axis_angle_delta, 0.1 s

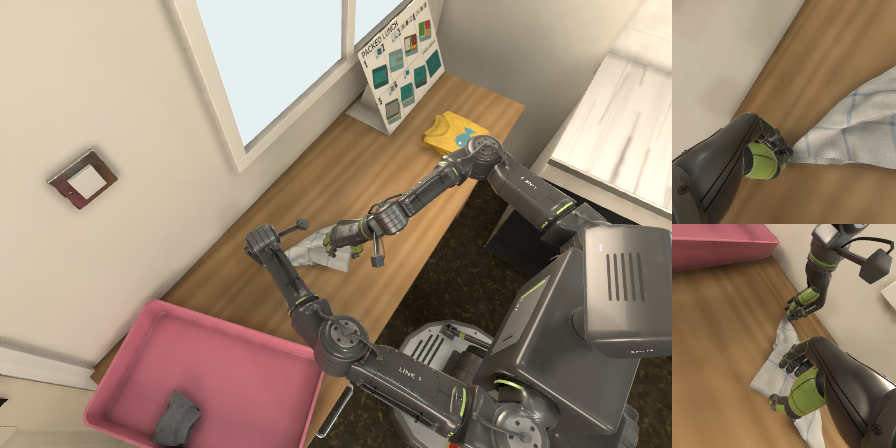R 520 34 55, 0 0 -100, 88 47 0, 41, tips 15 19 125, 21 75 126, 4 75 126, -12 75 121, -28 77 109. L 671 149 31, -25 8 -96, -87 42 26, 0, tips 12 -47 122, 21 -53 125, 4 -54 125, -12 -48 122, -28 -50 109. Base. Camera 275 387 980, 30 -39 -87, -80 -60 -1

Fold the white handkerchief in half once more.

right position: 0.7 0.9 -1.5; rotation: -0.03 -0.12 -0.99 4.2; gripper: 4.2; thumb: 0.0 0.0 0.0; index: 0.0 0.0 0.0; middle: 0.0 0.0 0.0; ring: 0.0 0.0 0.0; little: 0.0 0.0 0.0
left position: 0.0 0.0 0.0; rotation: 0.98 0.16 0.13 0.1; thumb: 0.4 -0.6 -0.2; index: -0.1 0.7 -0.3; middle: 0.0 0.4 -0.2; ring: 0.0 0.0 0.0; little: 0.0 0.0 0.0
base: 0.0 0.0 0.0
